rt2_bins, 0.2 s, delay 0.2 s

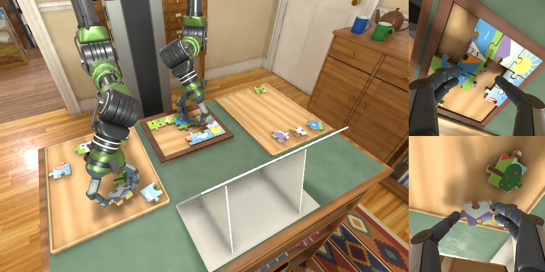R 645 -310 53, 13 -1 -99, -35 94 -5, 61, tips 0 -39 145, 12 39 147, -12 40 147. L 447 12 52, -2 0 -100, 91 41 -1, 65, tips 0 42 145, 12 -41 147, -12 -41 147. Base. Camera 1061 -284 585, -64 36 -68, 48 88 2

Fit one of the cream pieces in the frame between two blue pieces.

0 115 149 133 155 105 66 162 128 128 128 128 128 128 128 128 128 154 161 127 128 128 169 122 128 128 128 128 128 128 128 128 128 128 128 128
